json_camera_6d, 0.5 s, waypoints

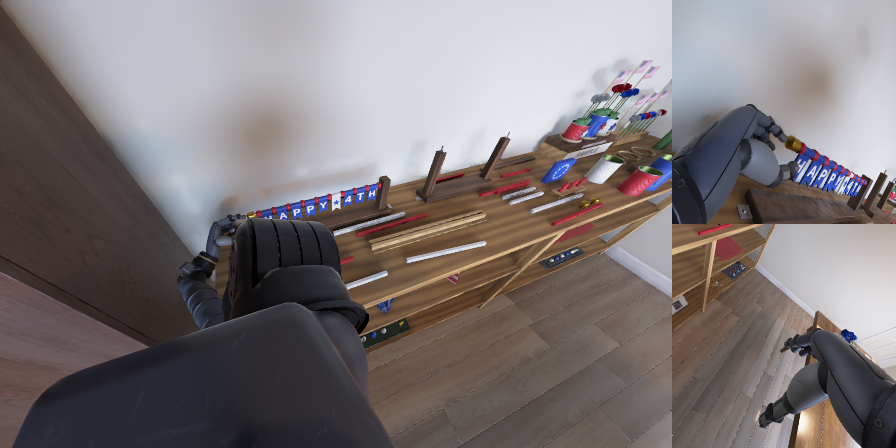R 502 297 145, 0 70 72, 94 -25 24, 96, tips 15 -12 123, 21 106 124, 4 106 125, -13 107 122, -28 104 102. L -298 0 729, 86 -37 34, 44 88 -17, 19, tips 15 -23 124, 15 -70 126, 6 -43 74, -10 -40 66, -22 -39 59. Base. Head 70 46. Camera 1487, 0 -70 -72
{"right": {"position": [0.502, 0.297, 0.145], "rotation": [-0.342, -0.675, 0.654, 0.940, -0.245, 0.238], "gripper": 0.096, "thumb": [0.015, -0.012, 0.123], "index": [0.021, 0.106, 0.124], "middle": [0.004, 0.106, 0.125], "ring": [-0.013, 0.107, 0.122], "little": [-0.028, 0.104, 0.102]}, "left": {"position": [-0.298, 0.000, 0.729], "rotation": [0.242, -0.296, -0.924, 0.443, 0.881, -0.166], "gripper": 0.019, "thumb": [0.015, -0.023, 0.124], "index": [0.015, -0.070, 0.126], "middle": [0.006, -0.043, 0.074], "ring": [-0.010, -0.040, 0.066], "little": [-0.022, -0.039, 0.059]}, "base": [0.000, 0.000, 0.000], "head": [1.222, 0.801]}

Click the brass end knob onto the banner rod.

{"right": {"position": [0.502, 0.296, 0.145], "rotation": [-0.342, -0.675, 0.654, 0.940, -0.245, 0.238], "gripper": 0.096, "thumb": [0.015, -0.012, 0.123], "index": [0.021, 0.106, 0.124], "middle": [0.004, 0.106, 0.125], "ring": [-0.013, 0.107, 0.122], "little": [-0.028, 0.104, 0.102]}, "left": {"position": [-0.289, -0.002, 0.732], "rotation": [0.243, -0.295, -0.924, 0.441, 0.882, -0.166], "gripper": 0.018, "thumb": [0.015, -0.023, 0.124], "index": [0.015, -0.070, 0.125], "middle": [0.006, -0.044, 0.074], "ring": [-0.010, -0.040, 0.066], "little": [-0.021, -0.039, 0.058]}, "base": [0.000, 0.000, 0.000], "head": [1.220, 0.800]}
